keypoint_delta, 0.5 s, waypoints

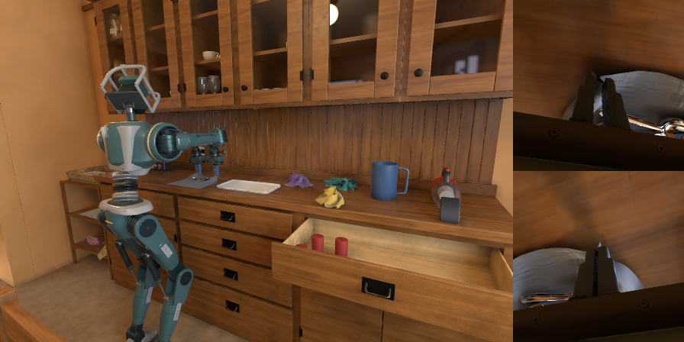R -274 376 1810, 5 100 7, 83 0 -56, 2. L -409 379 1891, 5 100 7, 82 -1 -57, 11. Base. Camera 599, -1 20 98, 100 3 0

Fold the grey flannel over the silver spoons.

R480480469511496525519496520 L481484472512497526519497521 B500500500
